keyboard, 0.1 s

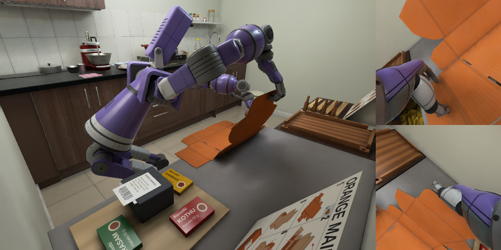R 307 227 760, -23 95 20, 73 30 -61, 0, tips 64 95 79, 23 80 105, 4 84 111, -13 78 106. L 359 461 977, 1 100 0, -57 0 82, 40, tips 15 -8 124, 15 -83 125, 6 -44 74, -10 -40 65. Base. Camera 1238, 0 43 90, 100 0 0

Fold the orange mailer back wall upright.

R> a14 r5 w15 i1 j2 L> z7
